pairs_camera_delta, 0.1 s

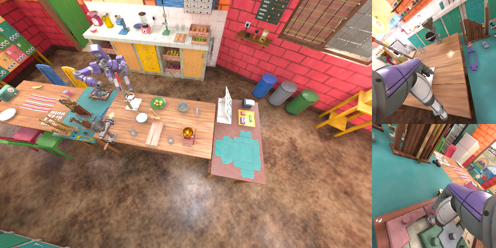R -1345 -435 1933, -5 43 90, -90 37 -23, 8, tips 15 31 124, 15 64 126, 7 43 71, -10 40 65. L -1009 -595 1681, 1 46 89, -33 -84 44, 96, tips 15 12 123, 21 -106 124, 4 -106 125, -13 -107 122. Base. Camera 2298, -1 -46 -89

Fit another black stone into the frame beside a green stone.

R: position x=-2 y=-5 z=-13 rotation rx=+0.0 ry=-0.1 rz=-0.2 grip=+1 thumb thumb_x=+0 thumb_y=+0 thumb_z=+0 index index_x=+0 index_y=+1 index_z=+0 middle middle_x=+0 middle_y=+0 middle_z=+2 ring ring_x=+0 ring_y=+0 ring_z=+1 | L: position x=+0 y=+0 z=+0 rotation rx=+0.0 ry=+0.0 rz=+0.0
